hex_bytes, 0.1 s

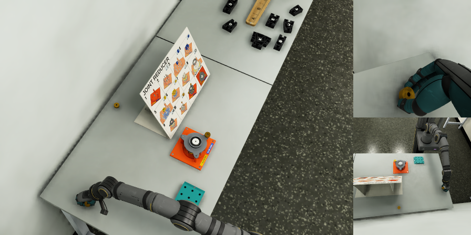R -294 1583 511, 0 100 0, -100 0 9, 19, tips 13 21 104, 18 53 105, 3 54 105. Base. Camera 1598, 4 86 51, 100 -4 0

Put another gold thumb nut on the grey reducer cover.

8068047F0800800800F35800800800800800800800800800800800800
